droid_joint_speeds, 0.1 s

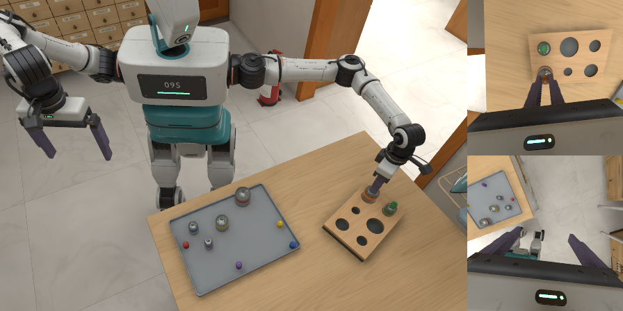R joints 145 28 -118 79 135 -102 44, 439 -178 1230, 0 0 -100, 0 -100 0, 128. L joints 81 96 -80 78 -90 91 -148, 317 665 941, 0 0 -100, 77 -64 0, 18. Torso joints 362. Base. Camera 918 208 1871, -61 -2 -80, -4 100 1

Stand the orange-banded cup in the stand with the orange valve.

[0.00, -0.01, 0.00, -0.01, 0.00, 0.00, 0.00, 0.00, -0.03, 0.00, -0.04, -0.02, 0.02, -0.06, -0.01, 1.00, 0.000, 0.000, 0.000, 0.00]
